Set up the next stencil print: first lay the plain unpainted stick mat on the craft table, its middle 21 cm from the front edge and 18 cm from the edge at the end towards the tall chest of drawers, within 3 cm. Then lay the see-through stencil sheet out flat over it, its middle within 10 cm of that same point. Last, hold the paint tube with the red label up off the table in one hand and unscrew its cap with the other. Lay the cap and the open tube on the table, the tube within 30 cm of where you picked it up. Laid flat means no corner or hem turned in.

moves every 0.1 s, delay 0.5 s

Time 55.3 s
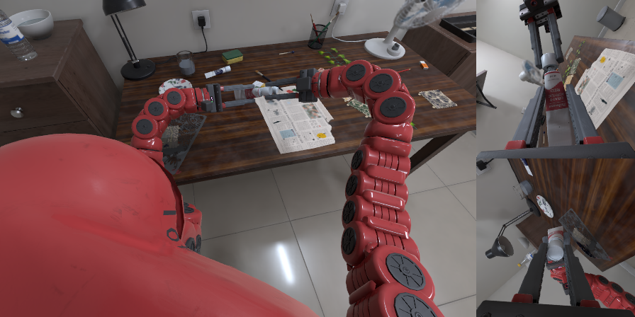C556 R522601380421544542500568427025e574592307 L513607385596507526508585449032e434623324

R494519492483514496500 L487512518482489502500
R489525494481515495500 L485514520480487503500
R486527494481516495500 L485514520480487503500
R485528494481516495500 L485514520480486503500
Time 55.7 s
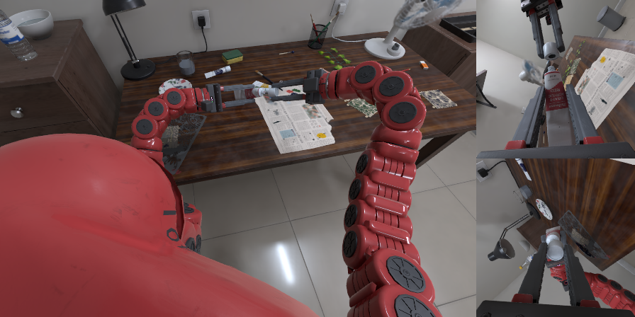C556 R527601376425549544495563422025e576593304 L512607386596508527509583445032e434623324

R485528494481516495500 L485514520480486503500
R484528493481515495500 L486514519479486503500
R484529492480515495500 L485514519479487503500
R484528493481516494500 L485514519479487503500
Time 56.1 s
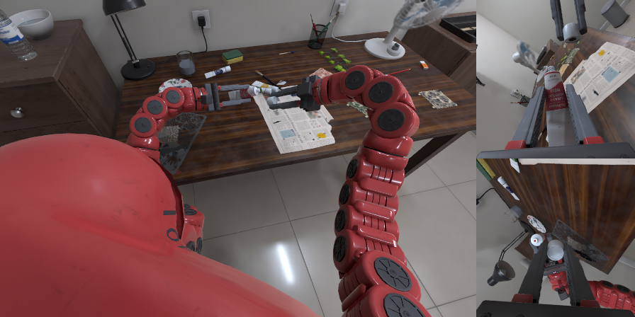C556 R524608374434560545485548413025e569596304 L508612392592517536514571431032e433619323

R484528493481516494500 L485514519480487503500
R485528492481516494500 L485515519480486503500
R486528492481516494500 L485516518480486504500e507503522
R488529492482516495500 L484515518479487504500e509502526
